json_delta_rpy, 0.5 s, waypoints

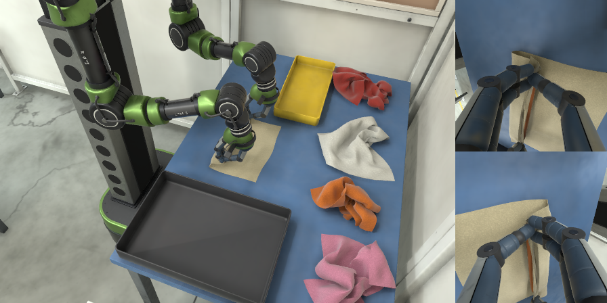R 403 -147 37, -37 1 -93, -93 0 37, 0, tips 0 -4 145, 12 5 147, -12 4 147. L 410 60 36, -38 0 -93, 93 0 -38, 0, tips 0 4 145, 12 -5 147, -12 -5 147. Base. Camera 672 -813 892, -24 61 -75, 93 37 0

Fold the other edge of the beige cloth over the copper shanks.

{"right": {"position": {"x": 8.3, "y": 0.0, "z": 0.9}, "grip": 0.18, "thumb": {"thumb_x": 0.0, "thumb_y": -16.4, "thumb_z": 0.1}, "index": {"index_x": 0.0, "index_y": 14.5, "index_z": -0.2}, "middle": {"middle_x": 0.0, "middle_y": 14.5, "middle_z": -0.2}}, "left": {"position": {"x": 8.2, "y": 0.3, "z": 0.9}, "rotation": {"roll": 0.0, "pitch": 0.2, "yaw": 0.0}, "grip": 0.18, "thumb": {"thumb_x": 0.0, "thumb_y": 16.3, "thumb_z": 0.6}, "index": {"index_x": 0.0, "index_y": -13.9, "index_z": -0.2}, "middle": {"middle_x": 0.0, "middle_y": -14.7, "middle_z": -0.9}}, "base": {"forward": -0.1, "left": -0.1, "turn_left": 0.0}}
